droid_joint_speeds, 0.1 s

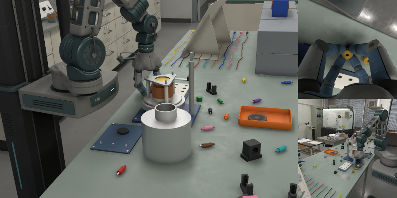R joints 37 -104 8 136 0 36 -8, 298 150 20, 0 0 -100, 26 97 0, 19, tips 0 -19 156, 19 0 156, 0 20 156, -20 0 156. Torso joints 575. Base. Camera 904 -1099 567, -40 83 -39, 91 42 -4

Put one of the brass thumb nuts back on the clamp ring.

[0.00, 0.00, -0.36, -0.07, 0.00, 0.43, -0.09, 0.97, 0.000, 0.000, 0.000, 0.000, 0.000, 0.000, 0.000, 0.000, 0.000, 0.000, 0.000, 0.000, 0.000, 0.000, 0.000, 0.00]
